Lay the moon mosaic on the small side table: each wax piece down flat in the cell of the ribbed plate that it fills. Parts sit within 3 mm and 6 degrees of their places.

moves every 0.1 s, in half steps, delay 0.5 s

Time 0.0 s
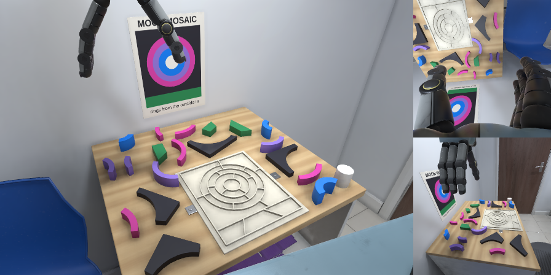C533 R466533376500600499405500469152t500408676i530590678m500590678r470590678e532402304

hold
R503502499500498500500t500503500i500497500m500497500r500497500
R508506496500496500500t500507500i500493500m500493500r500493500
R523518489500488500500t500510500i500490500m500490500r500490500
R543536482500476500500t500510499i500490499m500490499r500490499
R569558470500462500500t500509499i500490499m500490499r500490499
R590578459500448500500t500507500i500490500m500490500r500490500
R605592452500440500500t500507500i500495500m500495500r500495500
R613598448502436501500t500507500i500494500m500494500r500494500
R608598451500438500500t500507499i500495500m500495500r500495500
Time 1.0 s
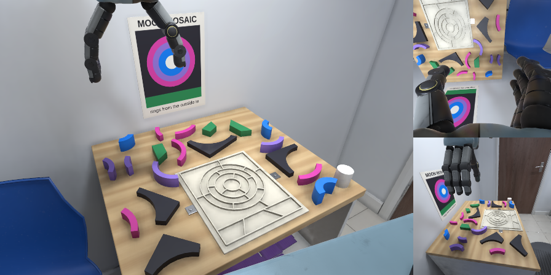C533 R469536374500600499407500463141t500416677i530581679m500581679r470581679e533402304

R598594455501444498500t500498500i500498500m500498500r500498500
R574582468501458498500t500506501i500494501m500494501r500494501
R549564478500472500500t500499500i500498500m500498500r500498500
R526540486500484500500t500504500i500499500m500499500r500499500
R511522493t500506500i500498500m500497500r500497500
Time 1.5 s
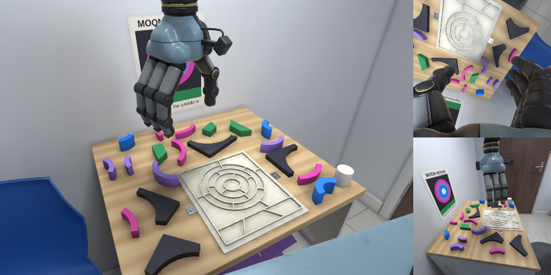C533 R491555364500600500432500426120t500427676i530570678m500570678r470570678e540400304

R503508499t500514500i500494500m500493500r500493500
Rt500499500i500501500m500501500r500501500
Rt500497499
hold
hold
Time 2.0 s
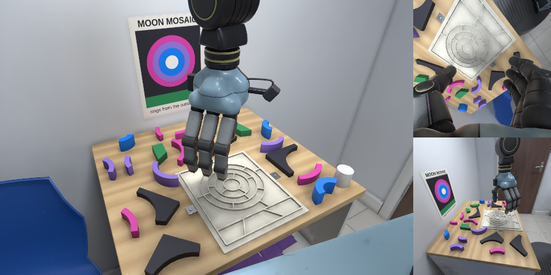C533 R508575356500600500462500407112t500430677i530565678m500565678r470565678e544404313

hold
hold
hold
hold
B498500500
B489500500
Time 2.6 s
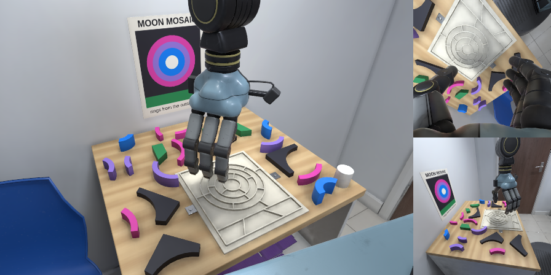C533 R509576356500600500462500407109t500433676i530565678m500565678r470565678e544404313

B474500500
B461500500
B457500500
B463500500
B477500500
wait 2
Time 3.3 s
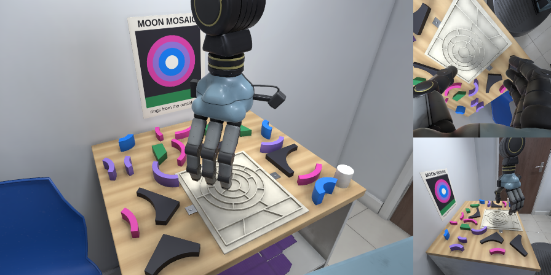C533 R510576352500600500462500407109t500432676i530565678m500565678r470565678e545404309

hold
hold
R496502499500498500500t500504500i500499500m500499500r500499500
R491506497500492500500t500505500i500496500m500496500r500496500
R474512488500480500500
